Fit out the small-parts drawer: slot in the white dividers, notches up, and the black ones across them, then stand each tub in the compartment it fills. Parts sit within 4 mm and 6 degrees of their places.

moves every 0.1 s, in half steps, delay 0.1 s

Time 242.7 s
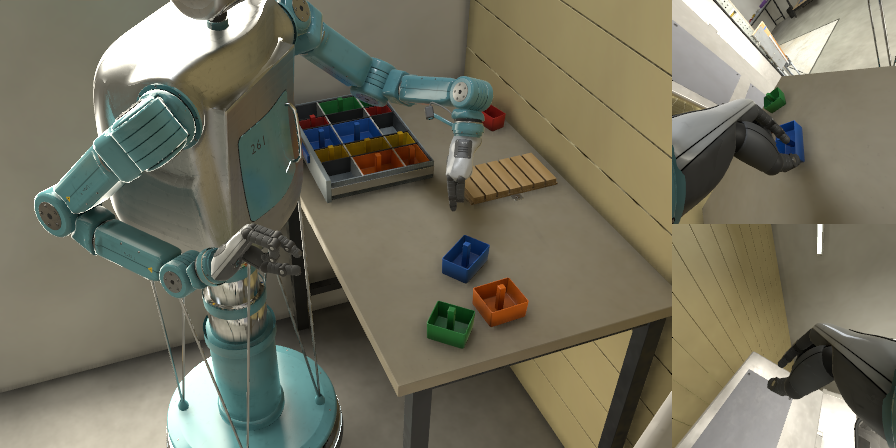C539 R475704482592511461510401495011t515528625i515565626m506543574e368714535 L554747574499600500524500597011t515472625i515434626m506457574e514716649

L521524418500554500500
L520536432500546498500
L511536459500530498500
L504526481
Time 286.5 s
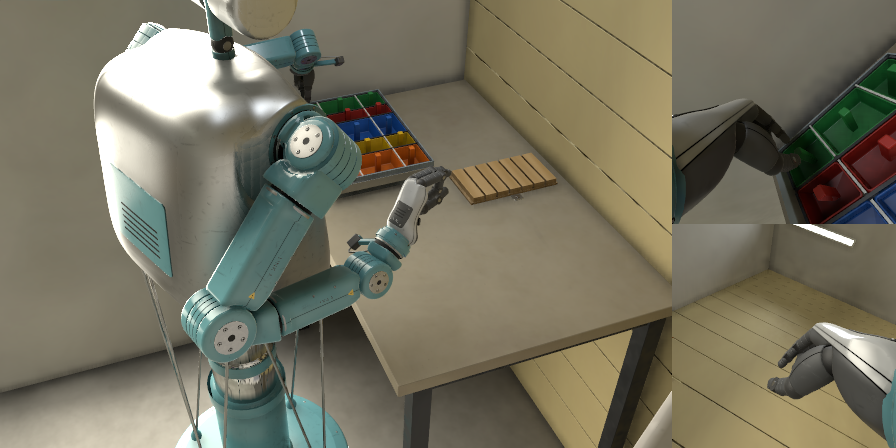C539 R541704532574511567508401507011t515528625i515565626m506543574e447714458 L470752702500600501527501404012t516472624i515434625m506457572e410705648

L439434483
L430442479i500501500
L423452476
L419458475
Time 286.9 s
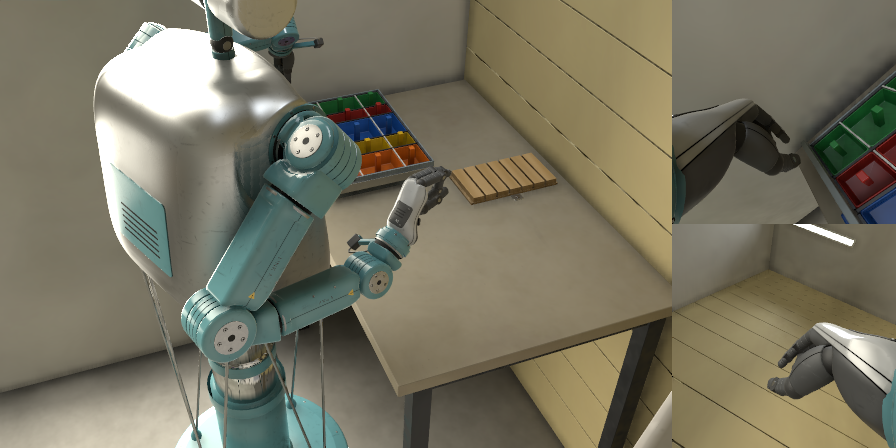C539 R540704532574511567508401507011t515528625i515565626m506543574e447714457 L457738698501600502527502404012t516472624i515434625m506457574e396698650

L421462476
L430466479
L449476484
L469484490
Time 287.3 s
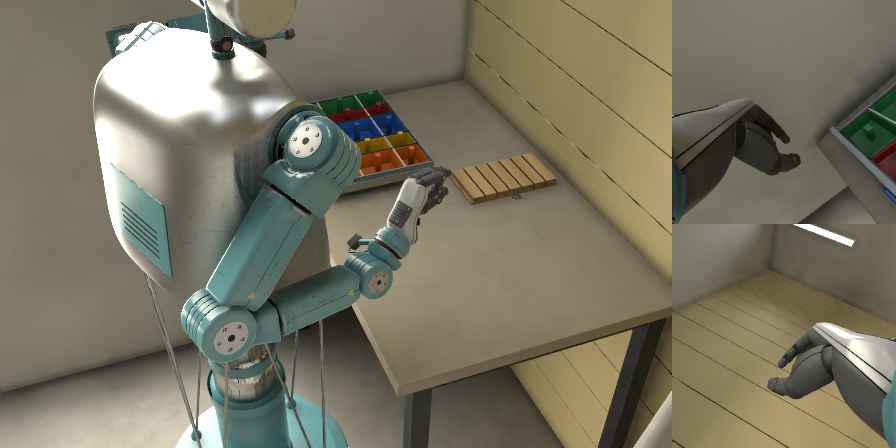C539 R540704532574511567508401507011t515528625i515565626m506543574e447714457 L441731693501600502527502404011t516472624i515435625m506457574e378689649

L485492495
hold
hold
hold
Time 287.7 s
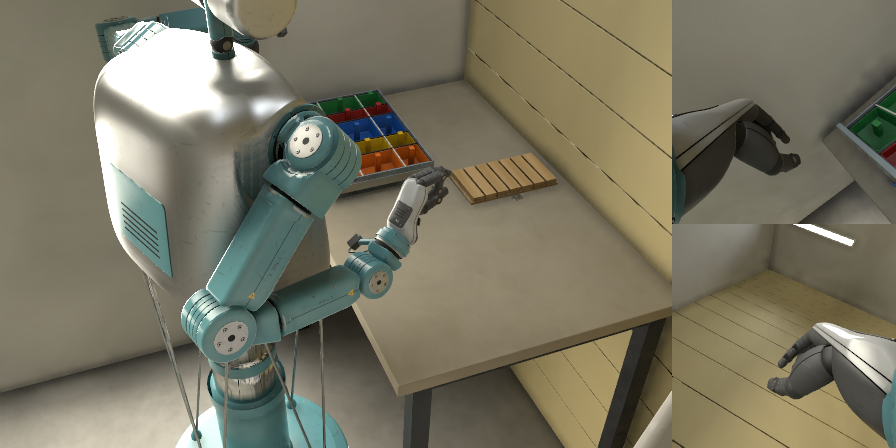C539 R540704532574511567508401507011t515528625i515565626m506543574e447714457 L438729692500600501527501404011t516472624i515435625m506457574e374684648

L500500500
hold
hold
hold
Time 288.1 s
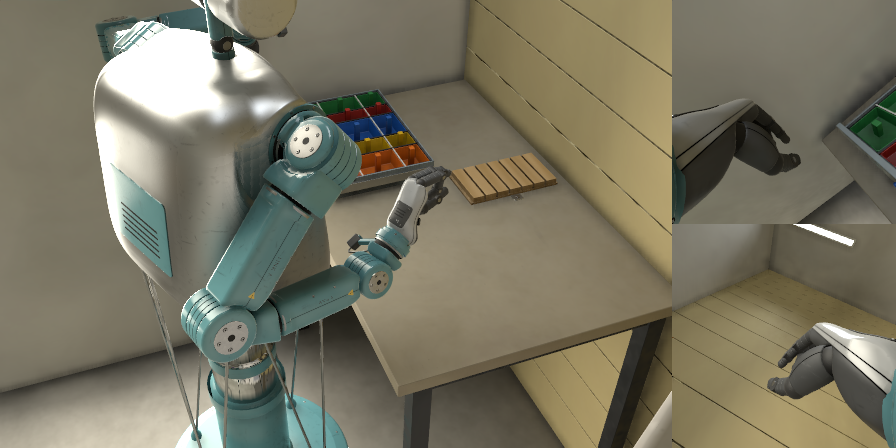C539 R540704532574511567508401507011t515528625i515565626m506543574e447714458 L438729692500600501527501404011t516472624i515435625m506457574e374684648

hold
hold
hold
hold
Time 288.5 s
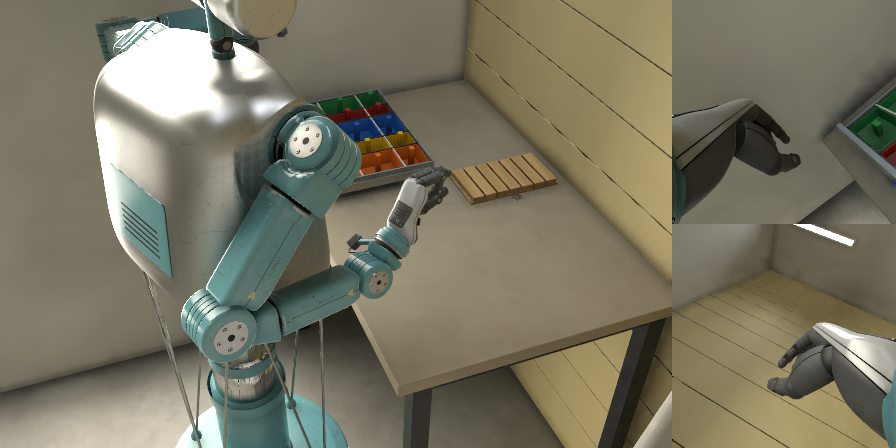C539 R540704532574511567508401507011t515528625i515565626m506543574e447714458 L438729692500600501527501404011t516472624i515435625m506457574e374684648

done
